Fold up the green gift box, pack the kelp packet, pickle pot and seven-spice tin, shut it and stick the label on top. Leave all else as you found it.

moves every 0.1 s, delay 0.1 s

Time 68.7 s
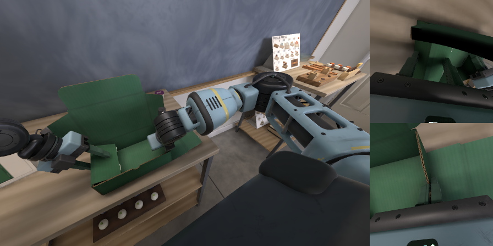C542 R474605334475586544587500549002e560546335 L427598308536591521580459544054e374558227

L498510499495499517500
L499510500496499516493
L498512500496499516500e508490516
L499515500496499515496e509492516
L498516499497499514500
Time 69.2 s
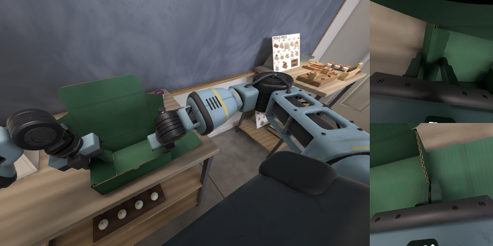C543 R474604334475586544587500549002e560546335 L426603307505599514587489548037e379552235

L498514499498499512491
L497508499499499508500
L498505499499500502489
L496503498
L495503497499500500490
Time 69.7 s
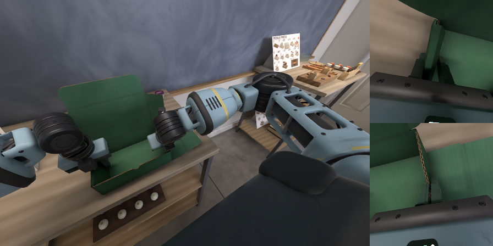C543 R474605334475586544587500549002e560546335 L425605306494599513587499549026e380552238

L493503497499501501490
L492503496499501502490
L493503496498500502490
L494503497498500502490
L495503498498500502490
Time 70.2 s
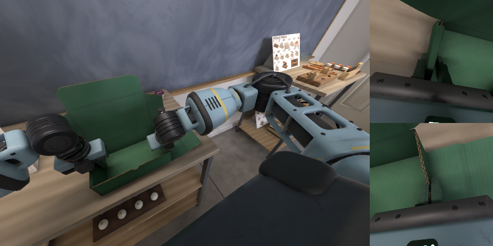C543 R474605334475586544587500549003e559546334 L424605305495599513587498549020e379552236

L495503499498500502490
L495503499499501502490
hold
hold
hold
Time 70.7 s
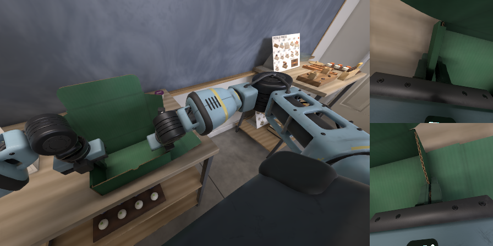C543 R474605334475586544587500549003e559546335 L423605305495599513587498549018e379552236

L496503499497500505500
L495503498495499509500
L494504498494499510500
L494504498494499510500
L494503498496499507500
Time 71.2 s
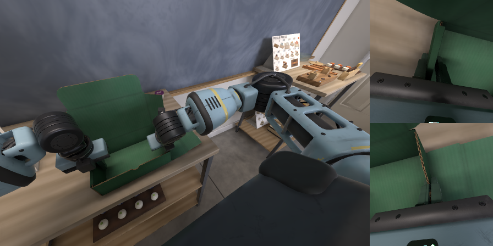C542 R474605334475586544587500549003e559546335 L423605305487599509586507550018e381551239

L495502499499500502500
L496501499501501499491
L498500500501501497493
L498500500501500497495
L499501500501500499495
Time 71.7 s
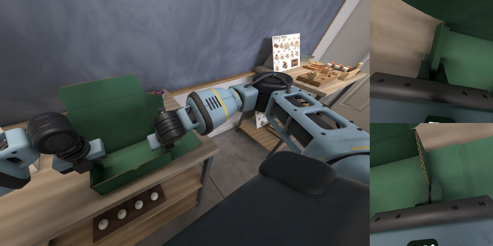C543 R474605333475586544587500549003e559546334 L422605305493599512587501549009e380552236

L499501500500500499495
L499503501500500500495
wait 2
R501503501499500500537 L499504500
R501501501 L499505500
hold
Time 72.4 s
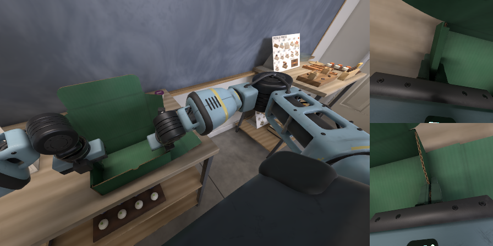C543 R474605334476587544587500549014e560546334 L422605305493599512587501549009e380552236

R501496499
R505484493497499501500
R509471487494498503500e515484498
R510467486490498505500e525483498
R511470489487497506460 Le499499499
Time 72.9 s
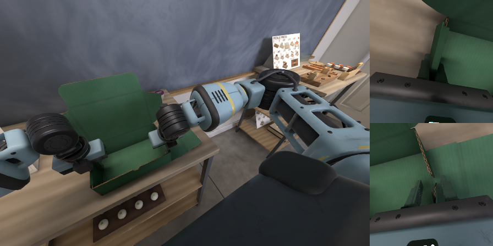C543 R477596330472588538586506550040e567541334 L422605305493599512587501549009e380552236

R515474497485496507500
R518477506485496508500
R521484514484496508500
R523488520484496508500
R523490523485497508500
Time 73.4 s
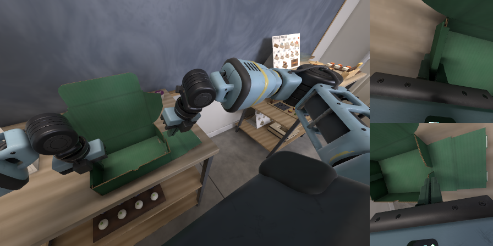C543 R487584331457590510580532551000e589542328 L422605305493599512587501549009e379551236

R523492523485497507500
R523494523485496507500
R524497523485496508500 L499505500501501498500
R523501524485496508500 L498505500503501494500
R523504524486496507500e507506496 L498504500506500490500
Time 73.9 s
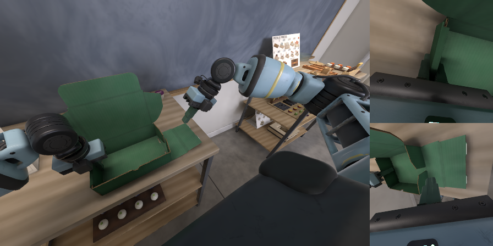C543 R500580344444581482570557543000e601547323 L422605305495599513587498549009e378552235

R523506525487497506500 L498504500507500488500
R523506525489498505500 L498504500507500488500
R515505516494498503500 L498504500507500488500
R502503504 L497504500506500489500
R483505491 L498503499504500493500
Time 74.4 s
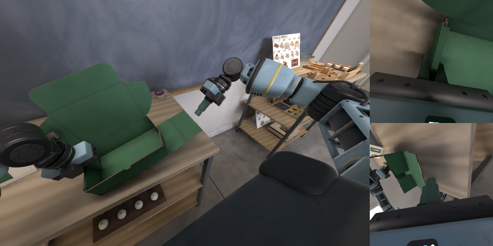C543 R511582354438570465561571535000e601549322 L422605304516595525584473547009e373557223

R468508482
R462509479 L499503500
R463508479e482501509
R467507481e483500508
R473505485e487499506 L499503500500500501500
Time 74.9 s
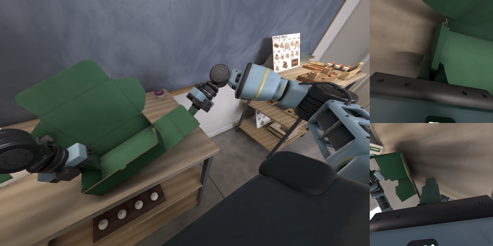C543 R494586345439571465562570535000e593551326 L422605304520594527583469546009e372557222

R484505491e493501503 L500504500497500505500
R494505497 L500504501494500510500
R497509498 L501504501493500512500
R496512498 L501504501493500512500
R492513496 L501505501493500512500
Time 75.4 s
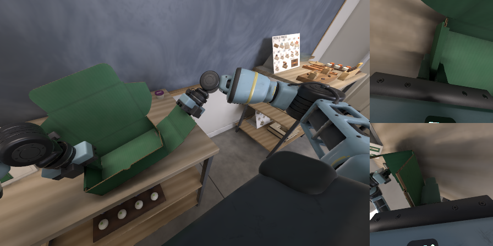C543 R487590341439571465562571535000e590552328 L422605304506598520586485548009e376554230

R490513494 L501505501493500512500
R493509496
L500505500498500503500
hold
hold
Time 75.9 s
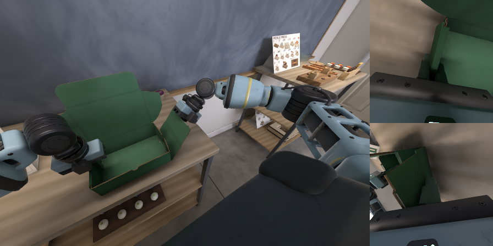C543 R485594340439571465562570535000e589554328 L422605305494599512587500549009e379552236

hold
R496490498499500500540
R493483497499500500540
R491486496500500501540
R490495495500500501540
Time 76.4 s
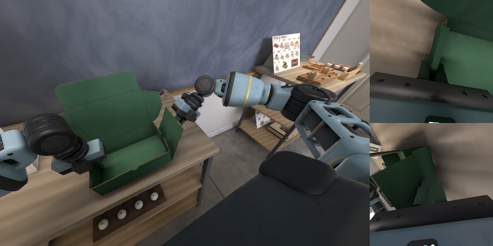C543 R483590339439571465562571535027e587552329 L423605305495599513587498549009e379552235

R487500493500500499535
R484501491501500498500
R481501489502500497500
R480503488502500497500e481493506
R481506489503500496500
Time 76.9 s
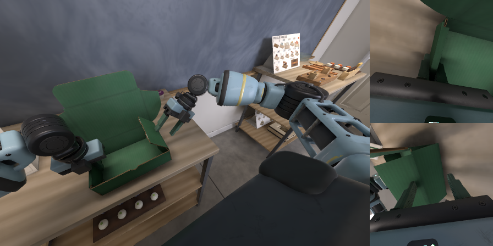C543 R475590334441573467564568536068e580551331 L422605305494599513587499549009e379552236

R485508491503500494500
R488510493504500493500
R492513496505500491493
R497515498506500488500
R500513500508500485485
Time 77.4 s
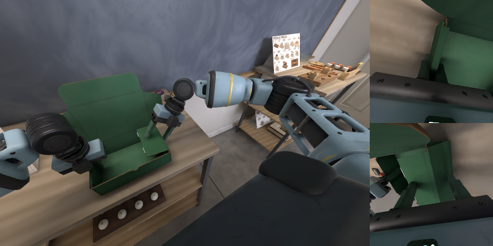C543 R469594331451583473572556540063e571547334 L422605305492599512587501549009e379552236

R501512501511500484500
R501511501512500485490
R502511502512500487492
R501512501512500488493
R502514502512501489500e480488499
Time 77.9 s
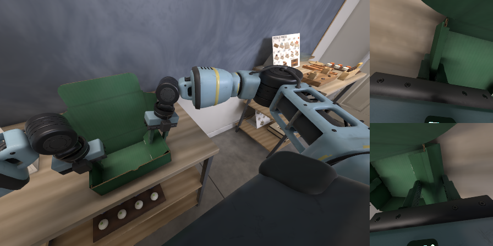C543 R470599331475596491584526548046e559540334 L422605305492599512587501549009e379552236

R503514502512501490492
R502516501511501490500
R502514502510501491490
R503508503506501495500
R502504502502500499488
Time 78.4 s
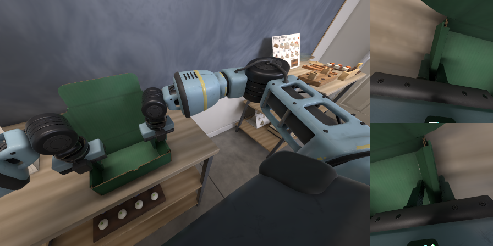C543 R471605332493599512587500549030e550536334 L422605305492599512587501549009e379552236

R505502503502501497500
R505501503503501493490
R506501504505501491490
R504501503505501491491
R502501502504501493492
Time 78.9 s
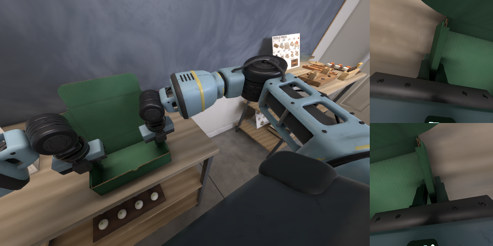C543 R474605334501599517587491548014e547535333 L422605305492599512587501549009e379552236

R500501501502501497493
R500501501500500500493
R500500501499500502493
R500500501498500503494
R501500501497500504494
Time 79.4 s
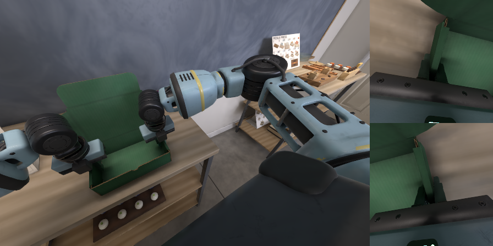C543 R474604334497599515587495548010e551536334 L422605305493599512587500549009e379552236

R501500501498500502495 L500505500500500500500
R500500501499500501495
hold
R500499501
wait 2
R502501502507500502510e502493499 L498504499505500505510
